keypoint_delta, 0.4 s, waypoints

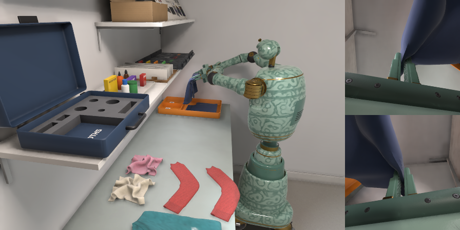R 220 483 2157, -92 34 21, -33 -94 8, 9. L 177 484 1974, -91 35 22, 34 94 -8, 8. Base. Camera 1606, 0 38 92, 100 0 0

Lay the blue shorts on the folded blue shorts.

R471524507498491501502499500 L471523506498492502501500501 B500500500
